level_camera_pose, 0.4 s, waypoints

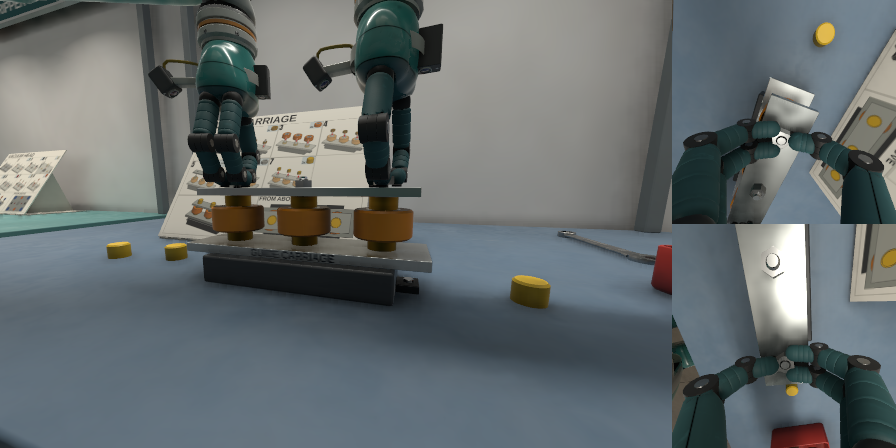R 47 -1 237, 0 100 0, 34 0 94, 6, tips 0 -14 128, 12 10 130, -12 9 129. L -116 -1 289, 1 100 0, -2 0 100, 7, tips 0 13 128, 12 -12 129, -12 -11 130. Base. Camera 99, 0 14 99, 100 0 0
R512500309500600500534500594006t500500500i500500500m500500500 L471500322501600500498500600007t500500500i500500500m500500500 B500500500

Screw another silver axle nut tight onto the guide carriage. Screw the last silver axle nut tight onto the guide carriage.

R512500310501600500594500533000t500506497i500495498m500496499 L471500322501600501580499561000t500492496i500507498m500507497
